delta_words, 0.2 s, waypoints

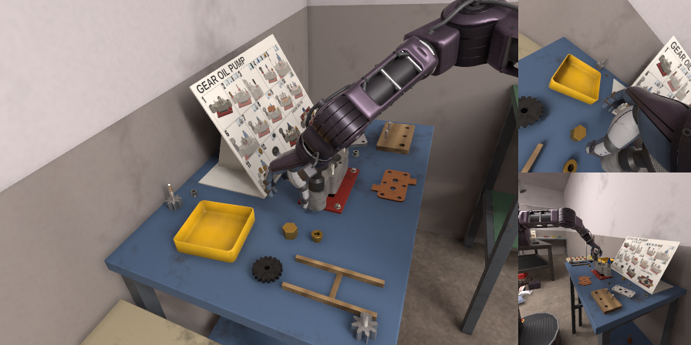R 13 420 513, 0 100 0, -77 0 64, 61, tips 12 3 104, 20 76 106, 5 76 105, -8 34 55, -18 33 50. Base. Camera 518, -6 57 82, 100 10 0

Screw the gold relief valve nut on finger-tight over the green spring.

R down 28 tipaway 0 open 1t500500500i500500500r500500500l500500500 B500500500
